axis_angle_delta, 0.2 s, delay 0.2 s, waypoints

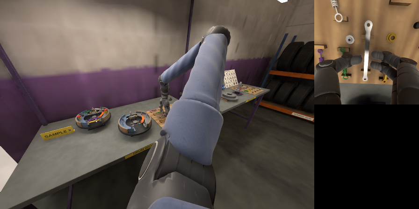R 218 -965 20, -1 0 -100, -70 72 0, 20, tips 0 -22 158, 15 20 160, -15 21 160. Base. Head -76 27. Camera 73 -99 577, 22 -86 -46, -97 -24 0

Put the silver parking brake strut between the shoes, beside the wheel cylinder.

position: 0.0 0.0 -0.4; rotation: -0.90 -0.38 0.23 0.1; gripper: 1.8; thumb: 0.0 0.3 0.0; index: 0.0 -0.2 0.0; middle: 0.0 -0.2 0.0
base: 0.0 0.0 0.0
